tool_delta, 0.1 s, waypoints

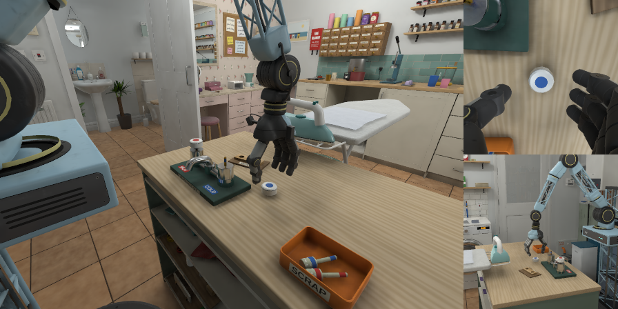R 114 304 570, 0 100 0, 79 0 62, 87, tips 0 -56 176, 30 54 178, 0 54 178, -30 54 178. Camera 386, 0 40 92, 100 1 0

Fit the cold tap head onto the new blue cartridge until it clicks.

R500500546500500500474t500514500i500487500m500486500r500486500
